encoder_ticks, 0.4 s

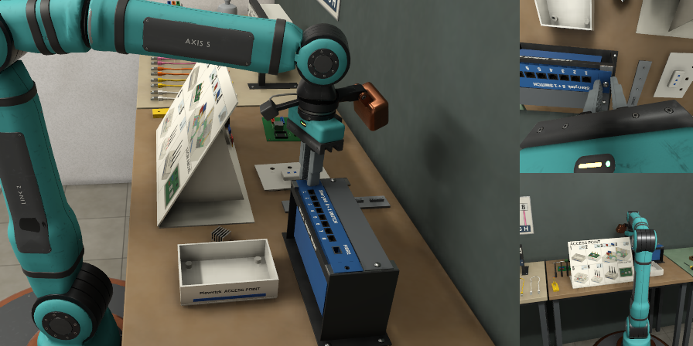R joints -27 -11 106 -1 85 -32, 488 216 150, 1 -1 -100, -86 51 -1, 16. Base. Camera 847 -574 660, -43 74 -51, 85 53 5
1739,1918,3252,2040,3021,1687,16,0,0,2048

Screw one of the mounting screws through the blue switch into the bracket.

1741,1919,3250,2042,3023,1165,16,0,0,2048
